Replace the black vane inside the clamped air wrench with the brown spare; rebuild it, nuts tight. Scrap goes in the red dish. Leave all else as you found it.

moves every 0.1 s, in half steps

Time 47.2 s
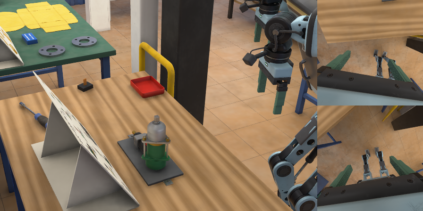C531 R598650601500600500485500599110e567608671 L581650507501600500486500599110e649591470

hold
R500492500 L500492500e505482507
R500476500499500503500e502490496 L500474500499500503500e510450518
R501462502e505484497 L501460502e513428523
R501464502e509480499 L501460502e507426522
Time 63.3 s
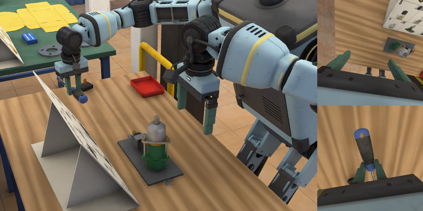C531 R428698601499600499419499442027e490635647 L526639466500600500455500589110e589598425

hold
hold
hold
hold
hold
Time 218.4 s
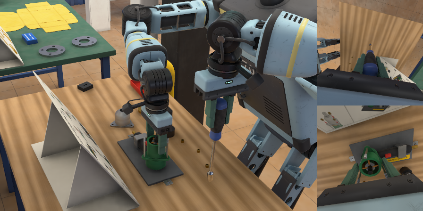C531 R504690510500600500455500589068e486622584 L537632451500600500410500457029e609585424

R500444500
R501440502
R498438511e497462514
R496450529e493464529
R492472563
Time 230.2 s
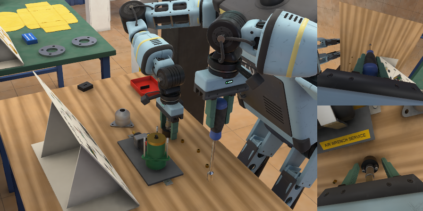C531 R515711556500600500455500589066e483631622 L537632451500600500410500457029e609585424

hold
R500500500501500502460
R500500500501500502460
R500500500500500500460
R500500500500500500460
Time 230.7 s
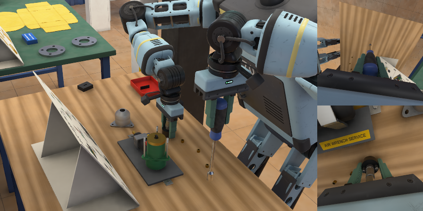C531 R515712556499600500455500589044e483631621 L537632451500600500410500457029e609585424

R500500500500500500490
R500500500500500500490
R500500500500500500490
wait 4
R500480500
R499458498
R498430489
R498408479
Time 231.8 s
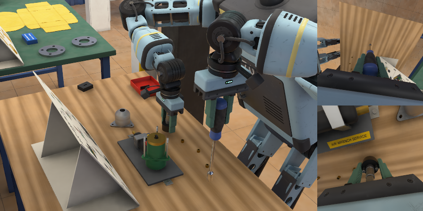C531 R515703555499600500455500589044e482627622 L537632451500600500410500457029e609585424

R491394455e495436472
R485394432e496436452
R480406410e500446430
R478422397499500498500e506458416
R473440385
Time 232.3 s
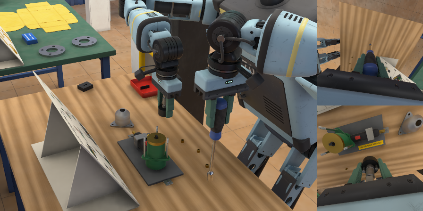C531 R510678536500600500455500589044e482612607 L537632451500600500410500457029e609585424

R473458383
R477480395
R480498414
R487518446
R494528477
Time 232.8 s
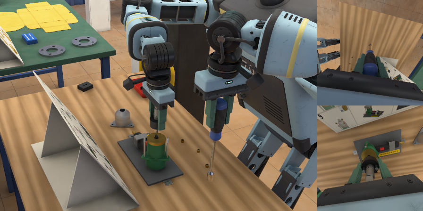C531 R505674511500600500455500589044e486612586 L537632451500600500410500457029e609585424

R497522495
hold
hold
hold
hold
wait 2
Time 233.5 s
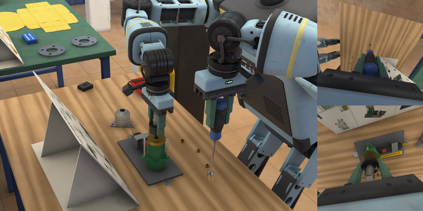C531 R504677510500600500455500589044e486614585 L537632451500600500410500457029e609585424

R499510503500498500500
R501522504e498506501
R501526504500498500500e500506500
R498518501
R500508500
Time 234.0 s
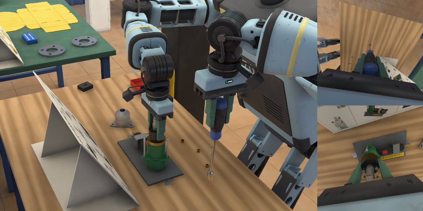C531 R504682510500600499454500589044e486616585 L537632451500600500410500457029e609584424

hold
hold
hold
R498504501
R498510501
hold
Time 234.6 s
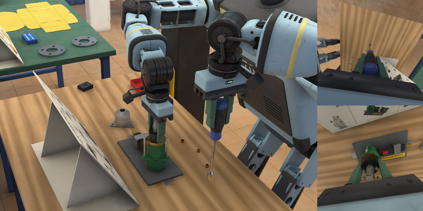C531 R504684510500600499454501589044e486617585 L537632451500600500410500457029e609584424

hold
R498506501500500500514
hold
R501504502
hold
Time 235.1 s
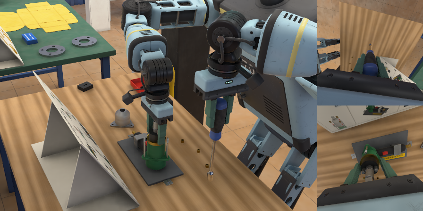C531 R504684511500600499454500589058e486617585 L537632451500600500410500457029e609585424

hold
hold
R500482500
R500462500
R500448500
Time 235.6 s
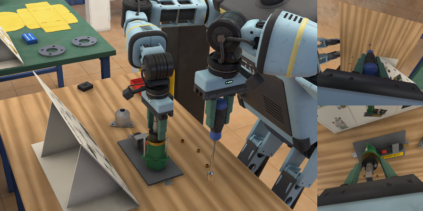C531 R504679511500600499454500589058e486615586 L537632451500600500410500457029e609584424

R500440500
R498434501
R494434509500500500504e501460512
R482446534
R469464565502500499504
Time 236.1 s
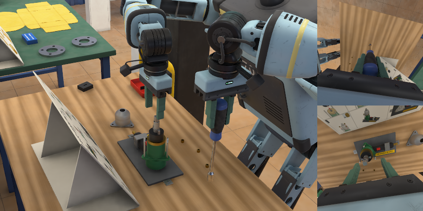C531 R501663516499600499454500589066e485607590 L537632451500600500410500457029e609585424

R456492588
R447520604500502500506
R447542607e489520612
R447550604502500499504e497522606
R450556600e504528601
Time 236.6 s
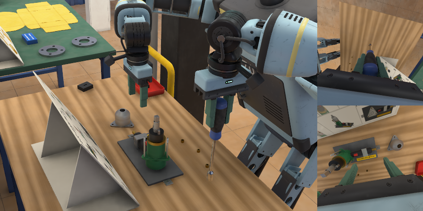C531 R488671543500600500454500589076e482610618 L537632451500600500410500457029e609585424

R451562599
R453566595501502502500
R456568591
R460566580
R467562566
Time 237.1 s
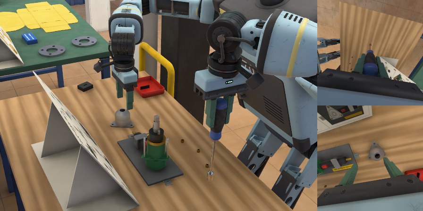C531 R476689567500600500455500589076e487620641 L537632451500600500410500457029e609585424

R479552544e512514528
R489540522
R496520508
hold
hold
hold
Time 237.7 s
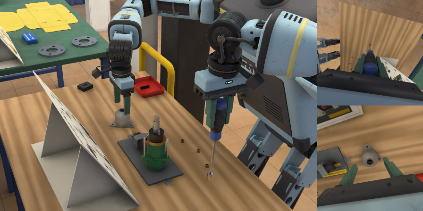C531 R474696571500600500455500589076e489622646 L537632451500600500410500457029e609585424

hold
R501512497
R501526497502500499500
R502540499
R500546500
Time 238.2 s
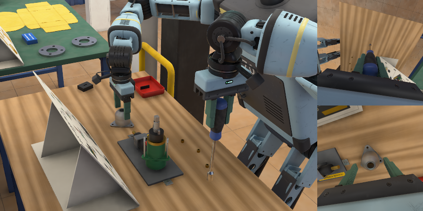C531 R474702571500600501455500589076e488625644 L537632451500600500410500457029e609584424

R500540500
R500528500
R501514502
hold
R500500500
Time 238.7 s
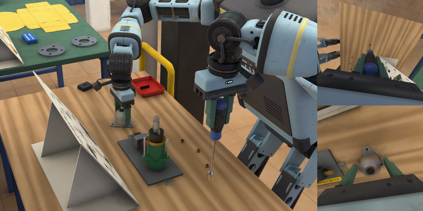C531 R474708571500600501455500589076e488628643 L537632451500600500410500457029e609584424

R499500498500500500460
R500500500500500500460
R500500500500500500460
R500500500500500500460
R500500500500500500490
R500500500500500500490
R500500500500500500490
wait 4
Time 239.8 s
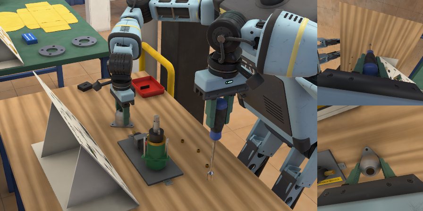C531 R474708571500600501455499589054e488628643 L537632451500600500410500457029e609584424

R500482500
R501462497
R508438483e496470498
R518422466e490464482
R527412443500500500500e485462464
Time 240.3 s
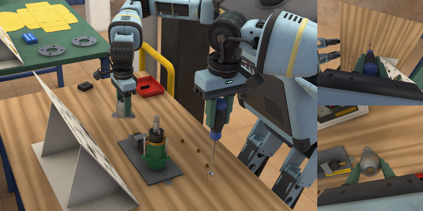C531 R476693566500600501455499589054e487623642 L537632451500600500410500457029e609585424

R535410427e483462446
R540412417e481462430
R542418413e484462419
R546424411e487462414
R544426409e493462412
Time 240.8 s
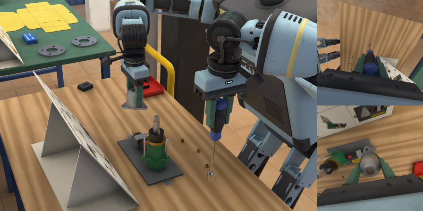C531 R488671543500600501455499589054e483612623 L537632451500600500410500457029e609585424

R547430405e501460405
R548434404e507464403
R548442404e514466401
R548450404e521468403
R543466415
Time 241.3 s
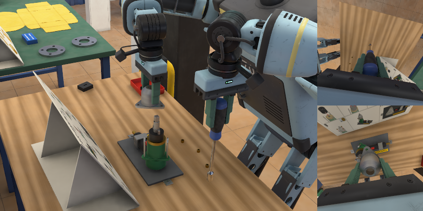C531 R501655517500600501455499589054e485602595 L537632451500600500410500457029e609585424

R534490433
R519512460497500499500
R506526484
R501522497
R501508502
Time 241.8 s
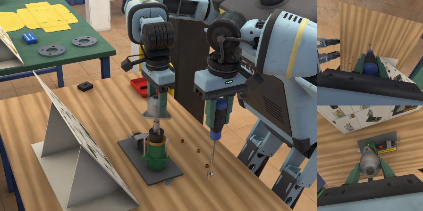C531 R504658510500600500455500589054e487604586 L537632451500600500410500457029e609585424

hold
hold
hold
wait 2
R498514501
R498532504
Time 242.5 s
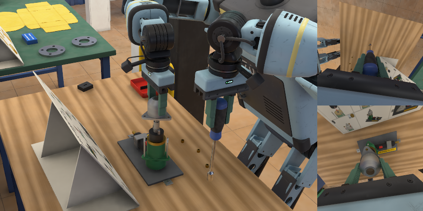C531 R504661510500600500455500589054e487604586 L537632451500600500410500457029e609585424

R498546504
R498552501
R500554500e498522497
R502552499500498500500
R500540500
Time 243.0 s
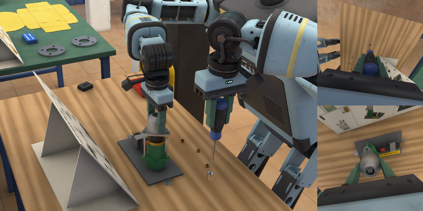C531 R504673510500600500455500589054e486611586 L537632451500600500410500457029e609585424

R500526500500500500500
R500510500
hold
hold
hold
R500512500
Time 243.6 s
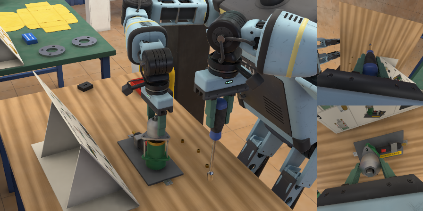C531 R504677510500600500455500589054e486613585 L537632451500600500410500457029e609585424

R500522500
R500516500
hold
hold
R501502502500500500516
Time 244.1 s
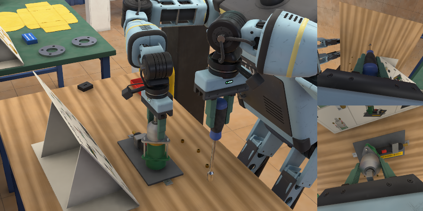C531 R504680510500600500455500589054e486615585 L537632451500600500410500457029e609585424

hold
hold
hold
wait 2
R500478500
R500458500
